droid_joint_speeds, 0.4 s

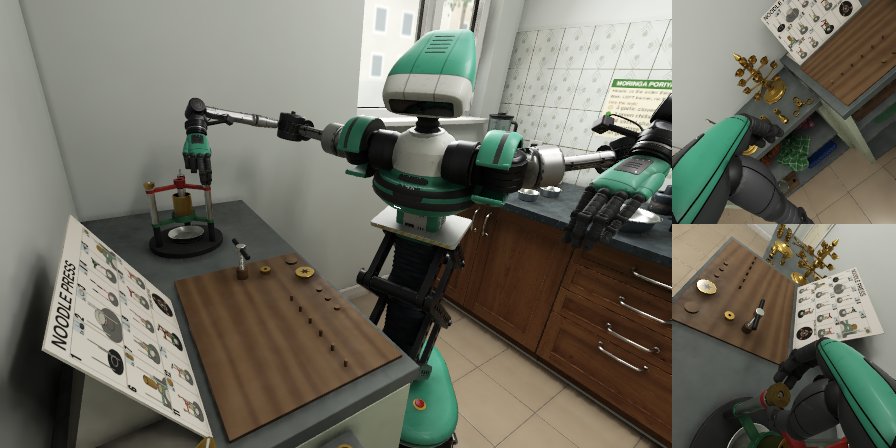R joints 65 98 -48 75 128 -89 -72, 388 -563 236, 1 1 -100, 59 81 1, 27, tips 15 25 124, 24 67 125, 7 67 125, -9 40 65, -22 39 58. L joints 79 123 -48 121 128 -72 -25, 322 411 322, 1 0 -100, -87 50 -1, 96, tips 15 12 123, 21 -106 124, 4 -106 125, -13 -107 122, -28 -104 102. Torso joints 230. Base. Camera 1003 339 539, -77 -51 -39, -57 82 5

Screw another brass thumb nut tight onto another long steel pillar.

[-0.09, 0.13, -0.01, 0.12, 0.08, 0.18, 0.11, 0.93, 0.006, 0.043, -0.015, -0.002, -0.016, -0.007, -0.003, -0.014, -0.007, 0.000, 0.000, -0.008, 0.002, 0.002, -0.006, 0.01, 0.01, -0.01, 0.01, 0.01, 0.00, -0.01, 0.00, 0.000, 0.000, 0.000, 0.000, 0.000, 0.000, 0.000, 0.000, 0.000, 0.000, 0.000, 0.000, 0.000, 0.000, 0.000, 0.000, 0.000, 0.000, 0.000]
